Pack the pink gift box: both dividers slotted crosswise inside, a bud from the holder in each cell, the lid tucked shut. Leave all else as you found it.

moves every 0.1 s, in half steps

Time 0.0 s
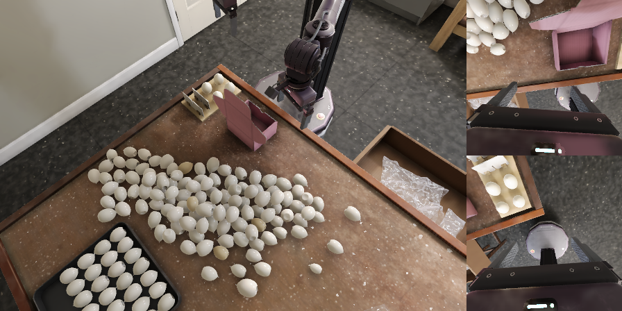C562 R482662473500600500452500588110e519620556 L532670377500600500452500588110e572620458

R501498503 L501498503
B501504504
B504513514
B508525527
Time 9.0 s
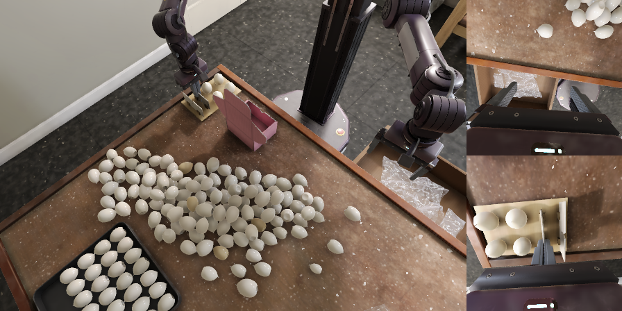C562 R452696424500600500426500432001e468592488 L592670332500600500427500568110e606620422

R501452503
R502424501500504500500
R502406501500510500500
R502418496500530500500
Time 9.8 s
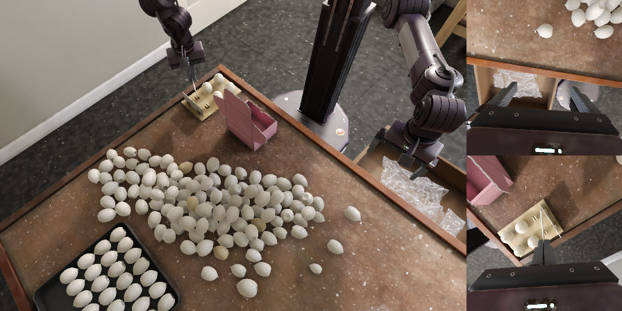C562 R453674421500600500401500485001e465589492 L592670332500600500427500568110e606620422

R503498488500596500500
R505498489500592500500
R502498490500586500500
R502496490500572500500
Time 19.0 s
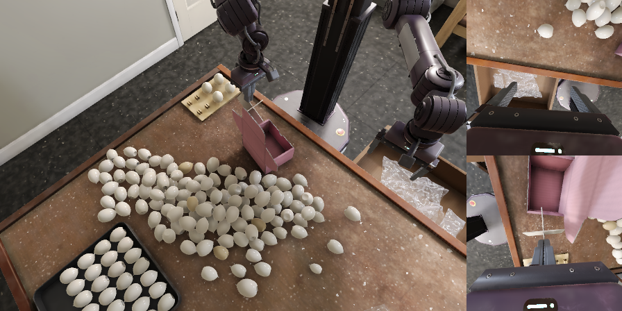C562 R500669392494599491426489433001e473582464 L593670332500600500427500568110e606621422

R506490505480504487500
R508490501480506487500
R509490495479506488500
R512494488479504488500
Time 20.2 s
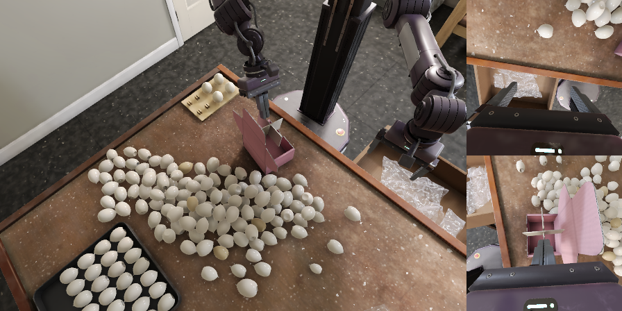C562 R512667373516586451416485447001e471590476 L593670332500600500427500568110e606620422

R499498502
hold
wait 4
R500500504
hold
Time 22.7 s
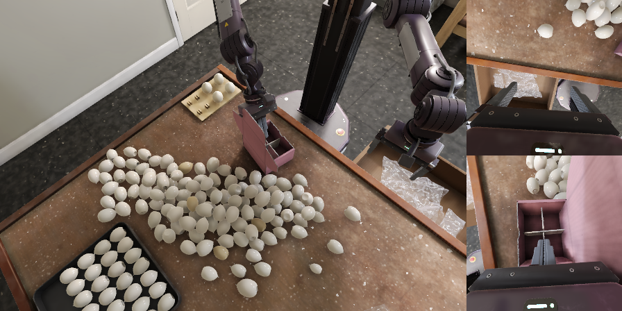C562 R511691371518586452415489449001e482597470 L593670332500600500427500568110e606620422

hold
R499498502500500500540 L501498503500500500460
R499498502500500500540 L501498503500500500460
R501498503500500500540 L499498502500500500460
R501498503500500500540
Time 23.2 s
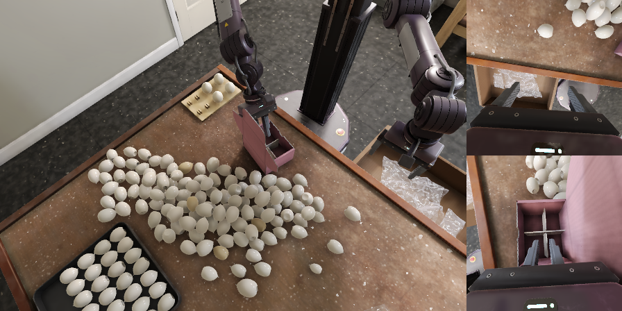C562 R511691371518586453415490449028e482597470 L592670332500600500427500568092e606620422

R501498503500500500530 L499498502500500500460
L501498503500500500460
L501498503498500499463
hold
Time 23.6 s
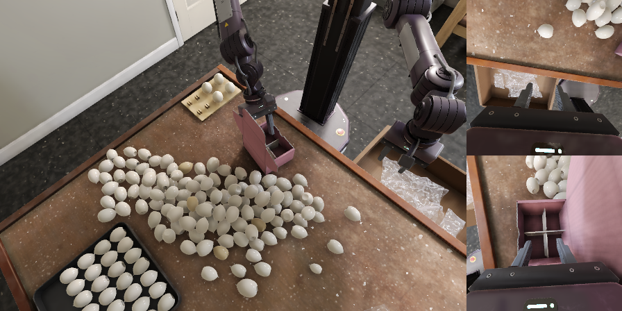C562 R511691371518586453415490449050e482597470 L592670332500600500427500568039e606620422

L500498504500500500500
hold
R500494504
R498474514
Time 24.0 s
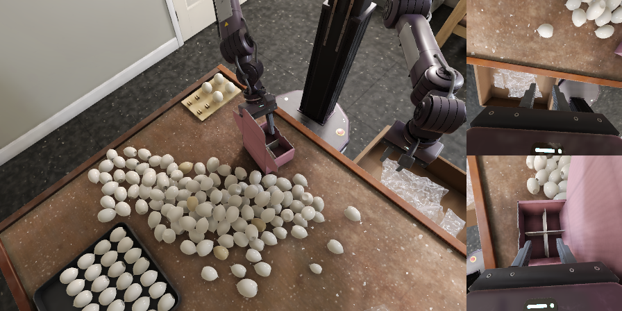C562 R511690371518586453415490449050e482597470 L593670332500600500427500568034e606620422

R495454526500502500500e465484524 L494498504
R492446542509510500500 L470500513497504503500
R489452559522520501500 L441504524496508505500
R485468577536536503500 L418510531495510506500
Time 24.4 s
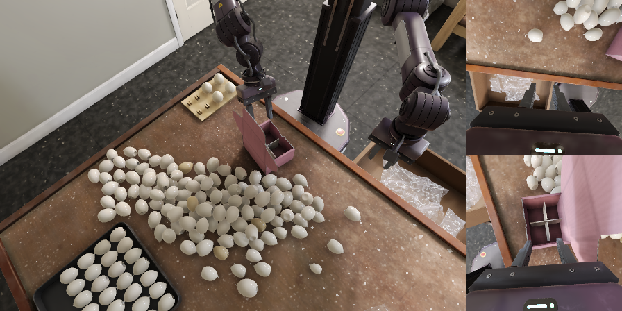C562 R509680381512591461409494458050e475594476 L583671335498600498430500571034e605620424

R480486590549550504500 L405512532494512508500
R467498593547560503500 L399512534494514508500
R455506591537566501500e504508506 L399512536494514508500
R439514582517566501500 L399512536494512508500
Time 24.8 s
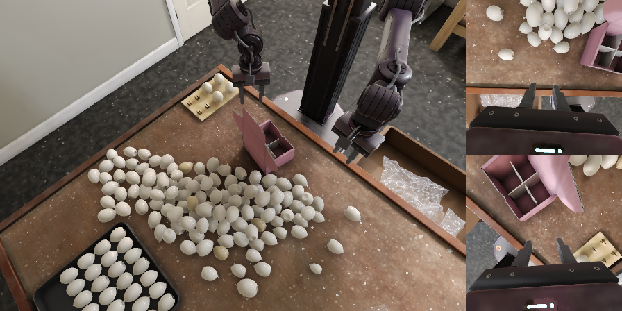C562 R501679400499599487400499502050e475595477 L561674342491599494437499578034e604620427

R427520570501564503500 L399510536494512508500
R424524567494562504500 L398510538492512507500
R425522561489560504500 L399512536492512507500
R424522558487558505500 L405516532494512508500
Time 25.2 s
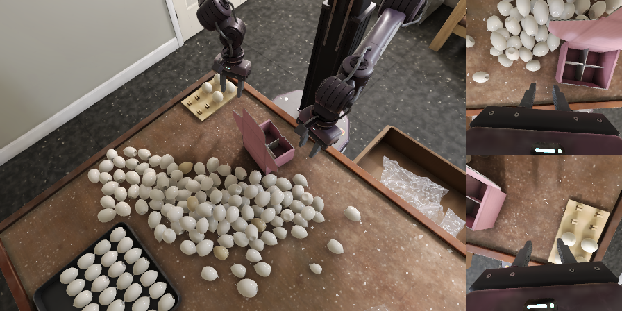C562 R485684412491598484410498543050e471597495 L540677349487599491444500583034e604621426

R427520555489556506500 L414522530496512509500
R440516546491546505500 L438532521
R457512531492534503500e495492531 L464538512499502502500
R479506517495518502500 L485524504
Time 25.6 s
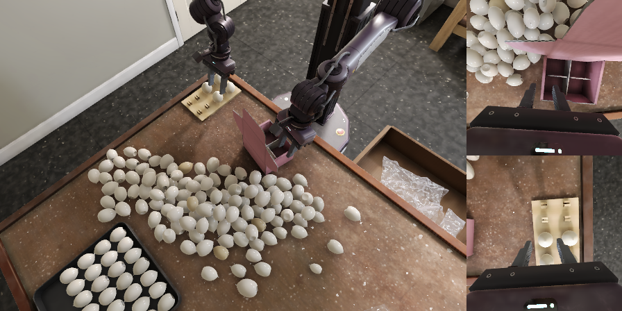C562 R471688423481597482432500573050e470596507 L525685354483598489448500586034e601620422

hold
R504498502 L504500500
R504498502502500501500
R502498501
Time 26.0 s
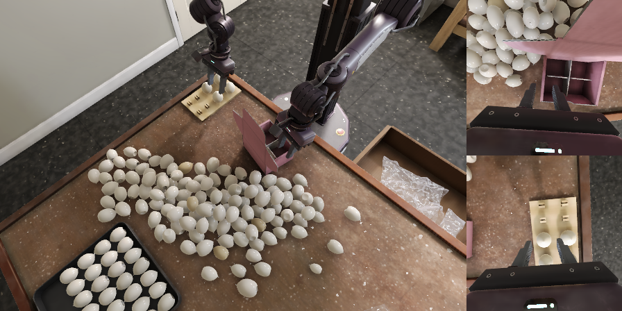C562 R471688423481597482433500574050e470595508 L526685353482598489448500586034e601620422

R502498501500500500500
R502498501
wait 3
R503500499 L504498502
R503500497 L504496502
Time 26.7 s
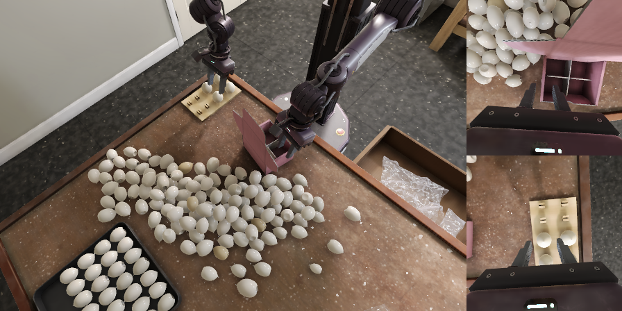C562 R471688423481597482433500574050e470596508 L526685353482598489448500586034e601620422

hold
hold
hold
L503514499
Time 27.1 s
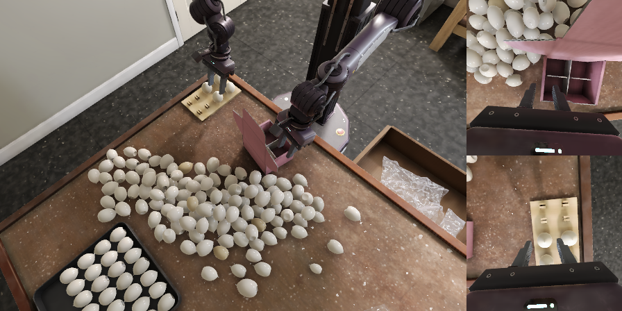C562 R471688422481597482433500574050e470596507 L526685354482598489448500586034e601620422

L503530497
L503532497
L503526499
L503514499
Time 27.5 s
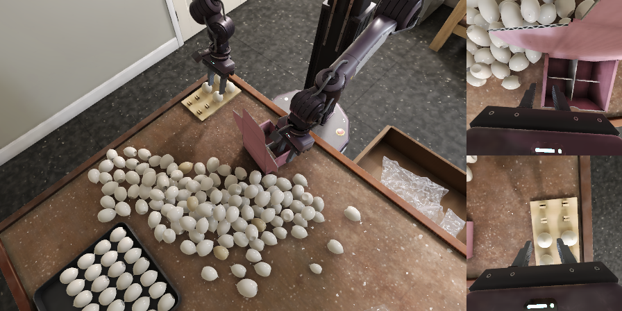C562 R471688422481597482433500574050e470596507 L526692353482598490448500586034e600620420

L502504501
hold
hold
L502498501499502502496
hold
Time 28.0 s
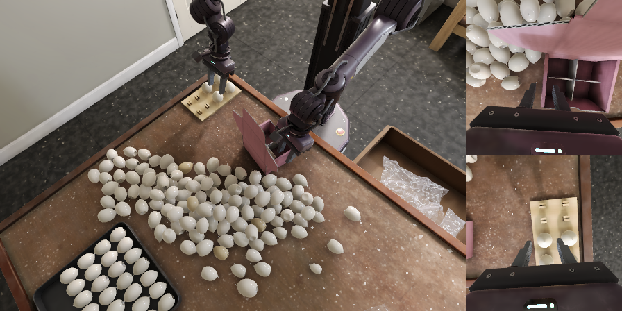C562 R471688423481597482433500574050e470596507 L526692353482598489449500586034e600620421

L502498501500500500496
hold
hold
L502500501500500500496
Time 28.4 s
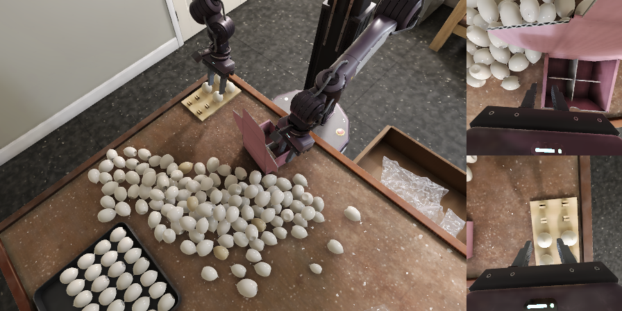C562 R471688423481597482433500574050e470596507 L526692353482598489449500586030e600620420

hold
L502498501500500500496
hold
hold
L502498501500500500496
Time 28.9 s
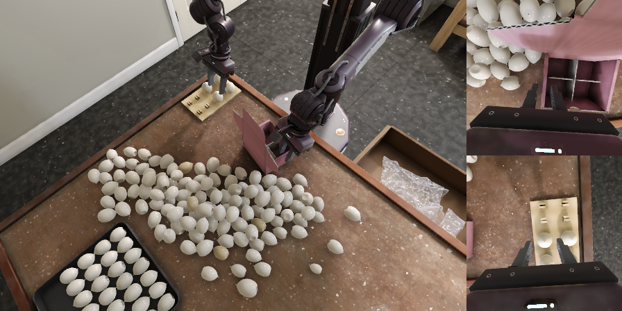C562 R471688423481597482433500574050e470596507 L526692353482598489449500586026e600620420

hold
L502498501500500500496
hold
L502500501500500500496
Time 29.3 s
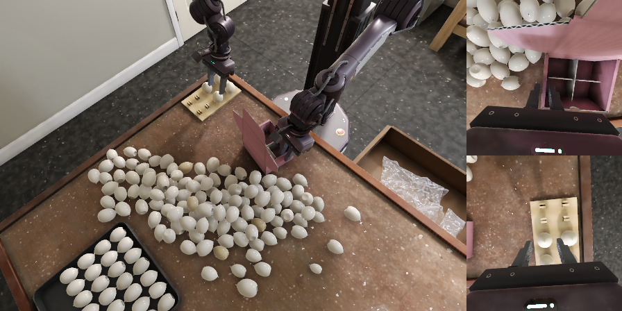C562 R471688423481597482433500574050e470596507 L526692353482598490449500586018e600620420

hold
L502498501499500502496
hold
L502498501500500500497
